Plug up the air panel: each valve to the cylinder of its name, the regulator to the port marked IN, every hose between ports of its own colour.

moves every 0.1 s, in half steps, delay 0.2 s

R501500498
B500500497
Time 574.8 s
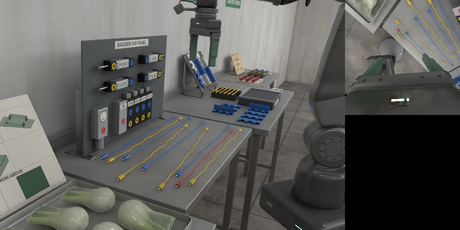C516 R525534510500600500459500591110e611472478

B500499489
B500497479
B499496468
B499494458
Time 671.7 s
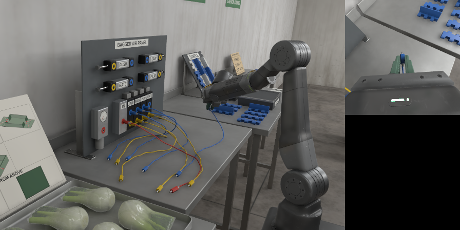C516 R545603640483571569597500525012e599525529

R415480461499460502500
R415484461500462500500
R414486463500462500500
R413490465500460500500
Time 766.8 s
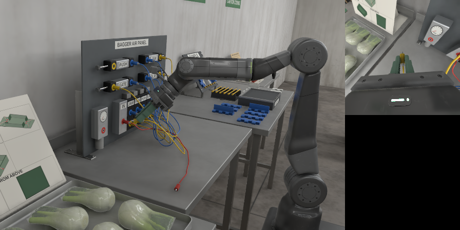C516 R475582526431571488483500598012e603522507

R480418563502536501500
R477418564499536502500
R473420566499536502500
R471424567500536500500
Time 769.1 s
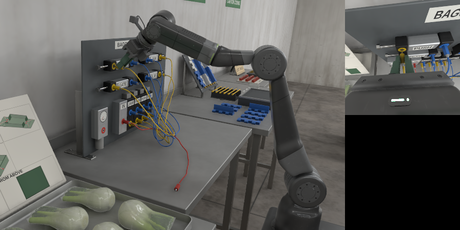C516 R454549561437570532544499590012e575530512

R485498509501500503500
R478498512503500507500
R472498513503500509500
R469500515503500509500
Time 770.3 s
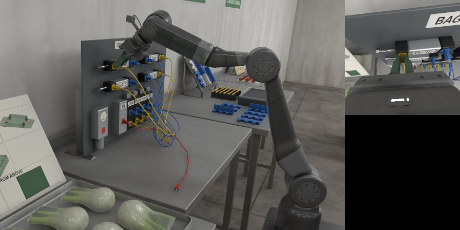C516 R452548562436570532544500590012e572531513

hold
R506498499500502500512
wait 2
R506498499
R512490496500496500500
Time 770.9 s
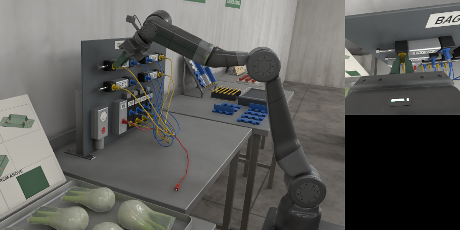C516 R452548562437570532545500589024e573531513

R525478488500490500500
R545468475500480500500
R561470458498472499500
R570484448498466499500
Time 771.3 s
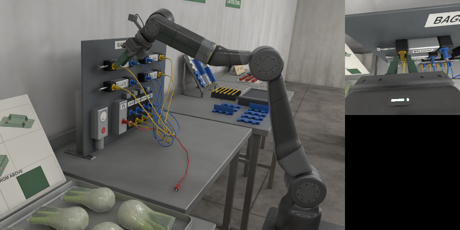C516 R455545560435570529540499592024e579529512

R570506440500464500500
R566526438500464500500
R562538438500464500500
R559546438498464499500
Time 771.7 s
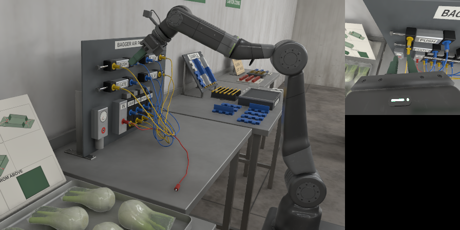C516 R470544548430570511516499599024e598523509

R557552442498464499500
R553556444501462498500
R550560445501462498500
R548564445498464499500
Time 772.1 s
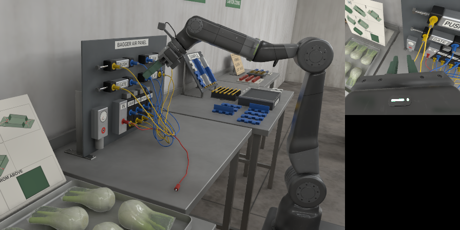C516 R482555535429570492488500599024e611521506

R547564447498464499500
R544566447500462500500
R544570447501462498500
R542570451499464497500
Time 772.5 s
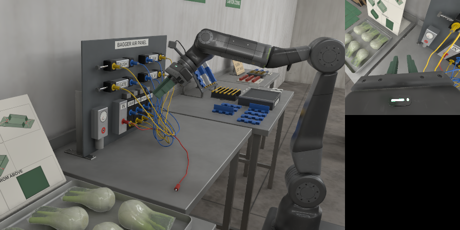C516 R492569523434570473461500592024e618521505

R539570451498464499500
R539574451500464500500
R536576452500464500500
R535576454500462500500
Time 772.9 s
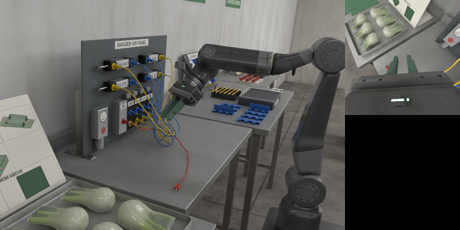C516 R501585512444571456438500578024e618521505

R532576454501462498500
R531578456501464498500
R528580456500464500500
R523578460498464499500
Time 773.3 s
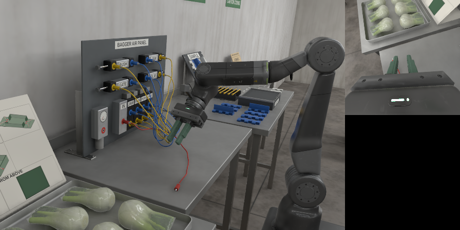C516 R508601501459571443419500558024e612521506

R516574465498466499500
R510564473500474500500
R505546482500482500500
R502526489500488500500
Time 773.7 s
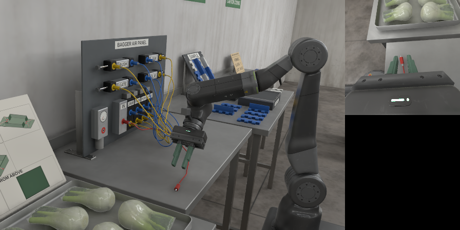C516 R512618493475570434407500536024e599523508

R501510496
hold
hold
hold
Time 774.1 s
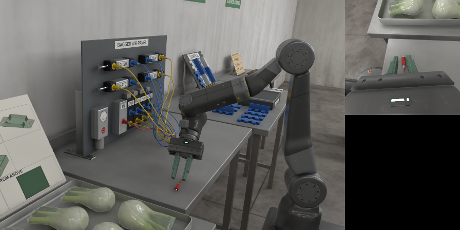C516 R512624491480570432404500529024e595523509

hold
hold
R499498502
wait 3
R500514500500498500500
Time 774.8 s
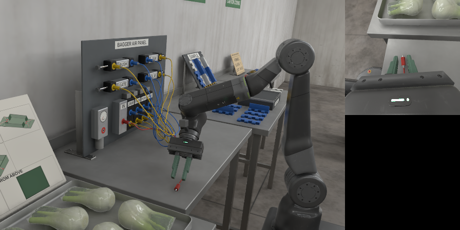C516 R512623491480570432404500529024e595523509

R500530500
R500534500
R502526501
R502514501
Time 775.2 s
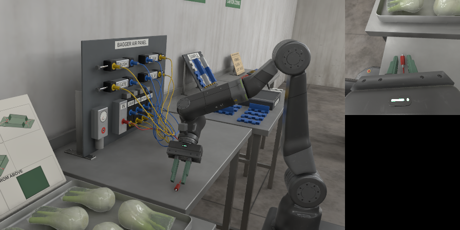C516 R512628491480570432404500528024e591525510

R503504499
R503500499
hold
R500498500500500500476
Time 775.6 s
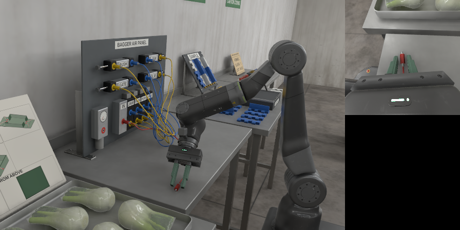C516 R512630491480570432404500528024e589525510

hold
hold
R503500499
hold
hold
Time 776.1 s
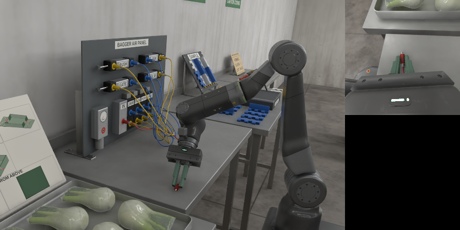C516 R512630491480570432404500528012e589525510

R502496501
R500478500500506500500
R494458501500516500500
R482444502500526500500
R469438504500532500500
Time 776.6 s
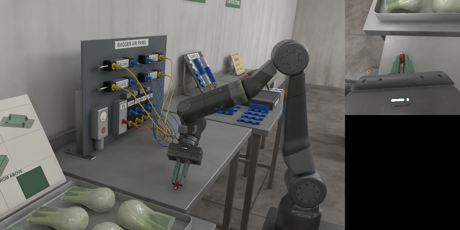C516 R511624491475571434407500536012e594524509

R455438504502534501500
R443442506502536501500
R438450507499536502500
R435454508499536502500
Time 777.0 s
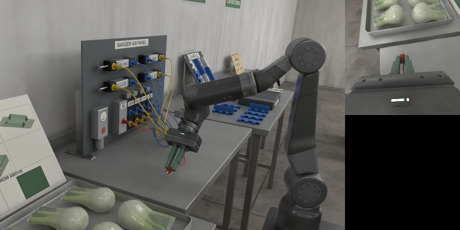C516 R502613492461571442417500556012e603522507

R432460508500536500500
R430462512500538500500
R430466516499538502500
R430468516499536502500
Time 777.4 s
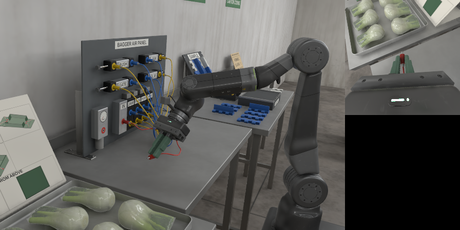C516 R487604494446571454435500576012e602522505

R428472522502536501500
R429478528502536501500
R432482535499538502500
R435486541499538502500
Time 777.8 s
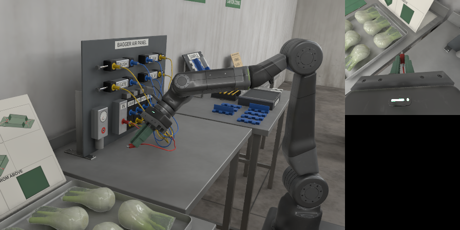C516 R471598499436571471458500591012e595523504

R443492551500536500500
R449498560500536500500
R461506568500538500500
R469512573502538501500
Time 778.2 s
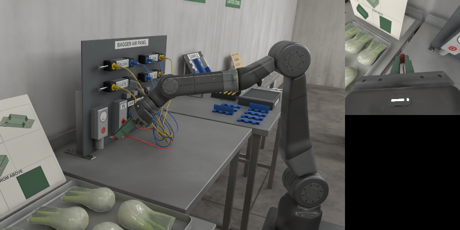C516 R457597512430571491488500599012e586526504

R481516576502536501500
R490518577499536502500
R499520578499536502500
R503524576502536501500
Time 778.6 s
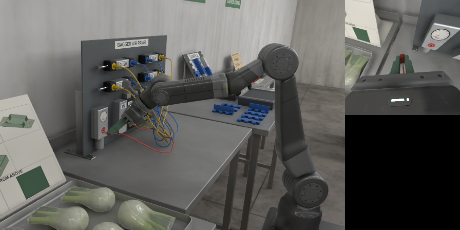C516 R453600526430571508512500599012e580528505

R505524570502534501500
R502522563500532500500
R490516544500524500500
R483510522500516500500
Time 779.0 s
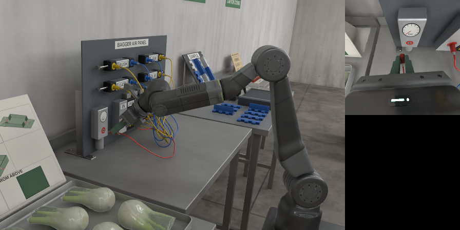C516 R453606543435571527539500592012e575530507

R489504510
R498500503
hold
hold
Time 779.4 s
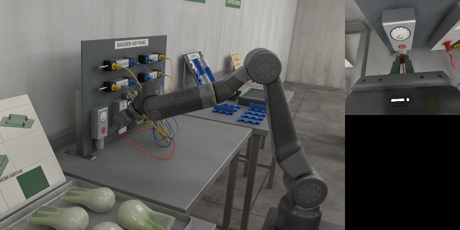C516 R450607545436571530543500590012e571532508

hold
R503498499
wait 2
R497498505502504501500
R490496508
R486496507
R486496507
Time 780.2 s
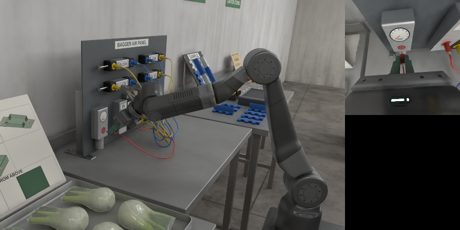C516 R449607546437570532545500590012e570533508

R487498508499500502500
R486498507
R485500509501502503500
R479500510504500505500
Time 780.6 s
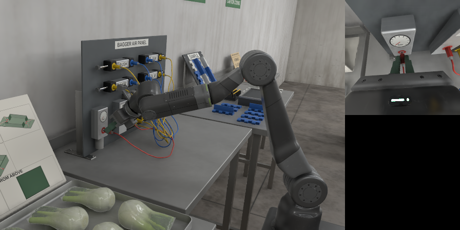C516 R446607547437571531545500589012e567534509

R472500513503500507500
R469502515502500508500
R472502513
hold
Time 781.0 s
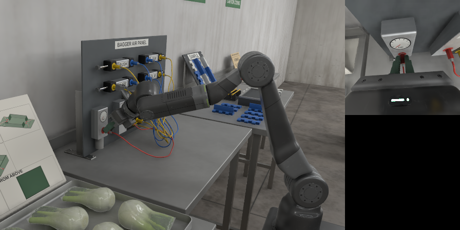C516 R445607548436570532545500589012e565535509

R486500507502500504500
R493500503501500503500
R502498501500500500500
R506498499
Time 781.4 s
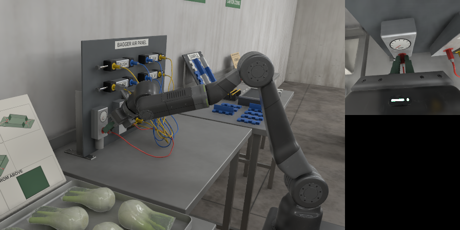C516 R445607548436570532545500589012e566535509

R506498499
R506498499
hold
hold
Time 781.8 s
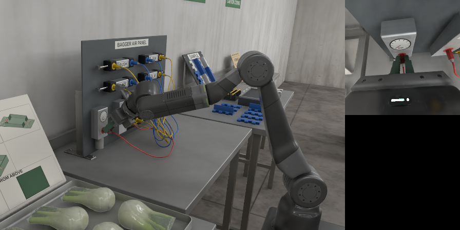C516 R445607548436570532545500589012e566535509

R506498499498500499540
R507498497498500499540
R507498497500500500540
R507498497501500498540
R506496499500500500539
R502498501
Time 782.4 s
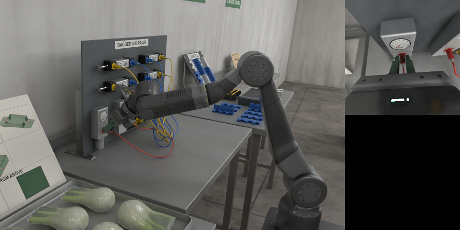C516 R445607547437570532545500589048e567534508

hold
hold
R507490493
R516476482
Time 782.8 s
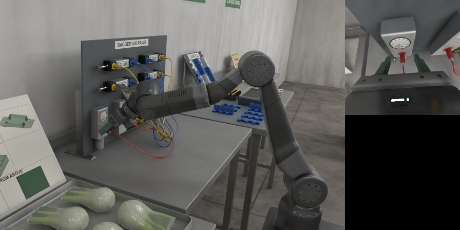C516 R445607547436570532545500589066e567534509

R517458463
R510446444
R509436434
R520428437
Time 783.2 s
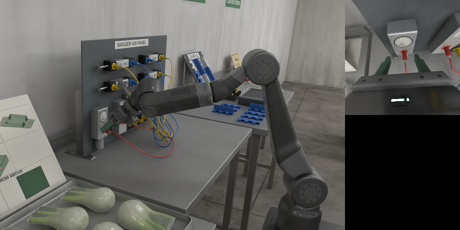C516 R448601542436570532545500589066e571532506

R536422449500498500500
R551420466
R562422486
R570426503
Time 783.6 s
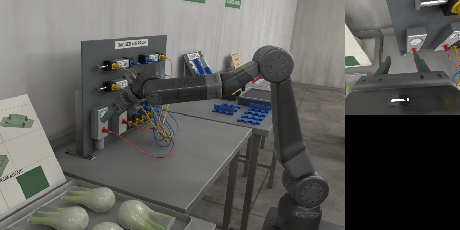C516 R453585529436570532544500590066e582527502

R573432519
R574438534
R570442546
R567446555
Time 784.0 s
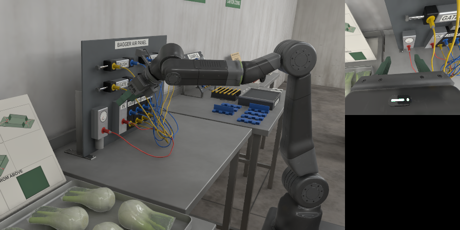C516 R468569531436570531544500590066e598523504

R563452565
R556456572
R547458574501498498500
R538460570
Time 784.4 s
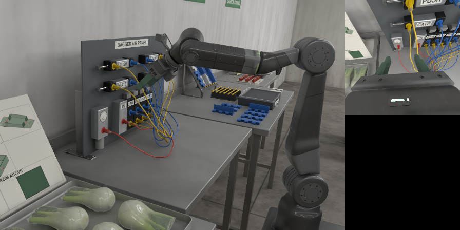C516 R482558543436570531544500590066e610521505

R530464553
R525468528
R518476509
hold
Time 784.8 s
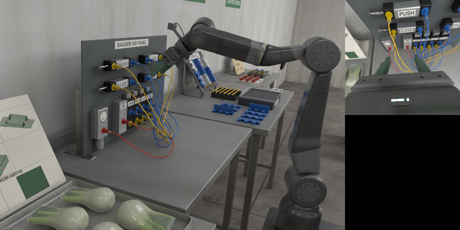C516 R490549556436571531543500590066e613521506

hold
hold
hold
hold
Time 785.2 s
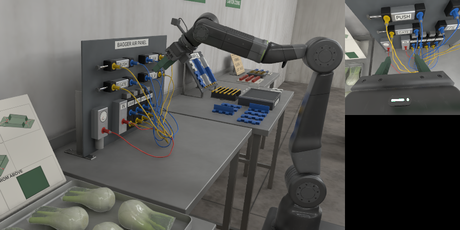C516 R491548557436570531543500590066e613521506

hold
hold
hold
hold
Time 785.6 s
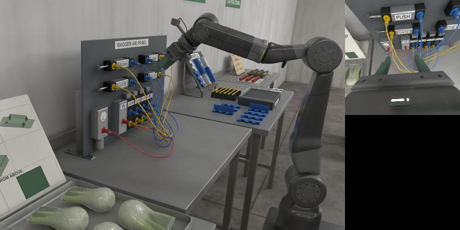C516 R491548557436570531543500590066e613521506

hold
hold
hold
hold
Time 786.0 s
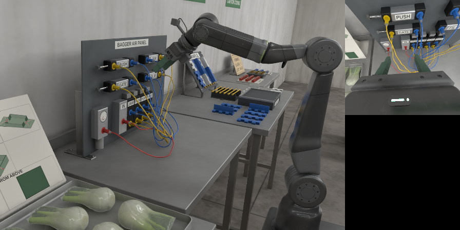C516 R491548557436570531543500590066e613521506

done
